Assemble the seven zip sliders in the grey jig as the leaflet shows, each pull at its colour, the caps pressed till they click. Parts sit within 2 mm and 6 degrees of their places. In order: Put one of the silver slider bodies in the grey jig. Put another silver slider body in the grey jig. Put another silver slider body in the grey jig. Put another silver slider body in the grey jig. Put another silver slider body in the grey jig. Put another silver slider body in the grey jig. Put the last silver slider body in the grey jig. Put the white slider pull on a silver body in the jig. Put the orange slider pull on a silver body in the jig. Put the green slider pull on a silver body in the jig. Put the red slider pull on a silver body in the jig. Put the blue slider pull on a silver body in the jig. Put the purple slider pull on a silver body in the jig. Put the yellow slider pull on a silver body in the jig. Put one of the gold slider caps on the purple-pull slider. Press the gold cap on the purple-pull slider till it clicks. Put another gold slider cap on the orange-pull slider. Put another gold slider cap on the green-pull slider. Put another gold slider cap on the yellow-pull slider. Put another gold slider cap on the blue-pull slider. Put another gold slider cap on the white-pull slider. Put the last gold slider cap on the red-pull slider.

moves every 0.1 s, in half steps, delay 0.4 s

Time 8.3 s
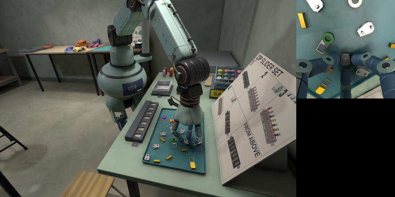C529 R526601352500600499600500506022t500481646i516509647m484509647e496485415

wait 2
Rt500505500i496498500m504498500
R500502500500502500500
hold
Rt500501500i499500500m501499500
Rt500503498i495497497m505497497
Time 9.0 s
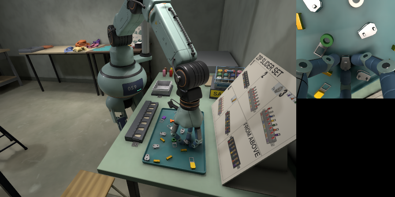C529 R526603352500600499600500506021t500481646i516509646m484509646e496487414

R500502500t500504498
R500500500t500505498i494496497m506496497
R500496500m505497498
R500488500
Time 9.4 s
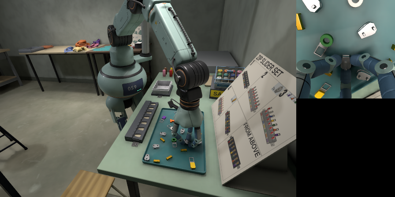C529 R526603352500600499600500505016t500484647i514508647m486508647e496487414

R498480499
R493468501500496500500
R484456505500492500500
R468444510500484500500
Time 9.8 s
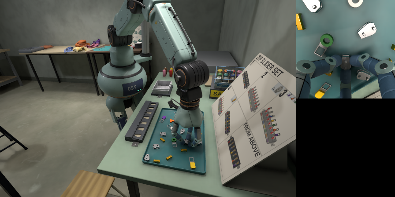C529 R526603352500600499600500505014t500485646i513508646m487508646e496487414

R447444515500474500500
R422458519500464500500
R401476524502454501500
R396492526502452501500
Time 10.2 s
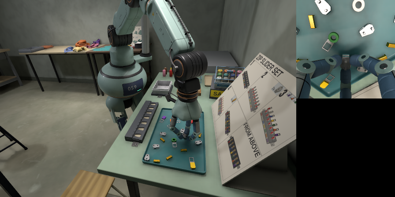C529 R525596352500600499600500508014t500485647i513508646m487508646e494481416

R401498524502456501500
R411502523501460503500
R424504519499466502500
R437510516500472500500
